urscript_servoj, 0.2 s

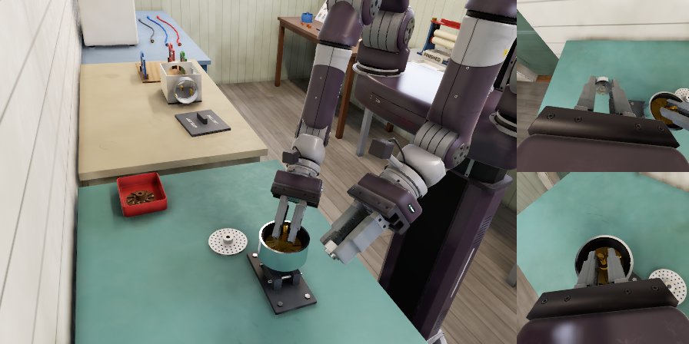R joints -21 27 74 66 158 37 6, 488 29 121, 59 47 -65, 63 -78 1, 20. L joints 0 18 48 107 0 -48 162, 520 191 235, 82 0 -58, -17 -95 -25, 27. Torso joints 823. Base. Camera 863 479 620, -48 -71 -52, -85 53 6
servoj([-0.3632, 0.4688, 1.2920, 1.1567, 2.7500, 0.6514, 0.1002]) # right
rq_move(200) # right
servoj([0.0050, 0.3216, 0.8310, 1.8705, -0.0033, -0.8373, 2.8351]) # left
rq_move(182) # left
set_torso([0.823])
set_base([0.000, 0.000, 0.0000])

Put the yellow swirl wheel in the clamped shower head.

servoj([-0.3633, 0.4733, 1.2907, 1.1536, 2.7493, 0.6500, 0.1011]) # right
rq_move(159) # right
servoj([0.0051, 0.3223, 0.8308, 1.8695, -0.0035, -0.8370, 2.8351]) # left
rq_move(253) # left
